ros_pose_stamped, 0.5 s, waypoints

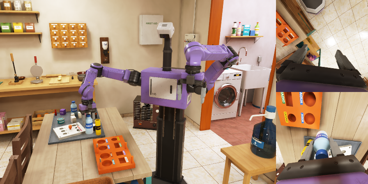R 500 -352 979, 0 -1 -100, 86 -50 0, 48. L 520 273 1231, 0 0 -100, 0 100 0, 94. Base. Camera 1445 456 1534, -86 -42 -29, -44 90 0
right_pose: {position: {x: 0.4997, y: -0.3518, z: 0.9794}, orientation: {x: 0.867, y: 0.499, z: -0.003, w: 0.002}}
right_gripper: {position: 0.0477}
left_pose: {position: {x: 0.5197, y: 0.2733, z: 1.2309}, orientation: {x: 0.000, y: -1.000, z: -0.001, w: 0.000}}
left_gripper: {position: 0.0940}
base: {forward: 0.0000, left: 0.0000, turn_left: 0.000}

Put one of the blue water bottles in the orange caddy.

right_pose: {position: {x: 0.5488, y: -0.2277, z: 0.9619}, orientation: {x: 0.867, y: 0.499, z: 0.000, w: 0.000}}
right_gripper: {position: 0.0450}
left_pose: {position: {x: 0.5195, y: 0.2734, z: 1.2310}, orientation: {x: 0.000, y: -1.000, z: 0.000, w: 0.001}}
base: {forward: 0.0002, left: 0.0000, turn_left: 0.000}
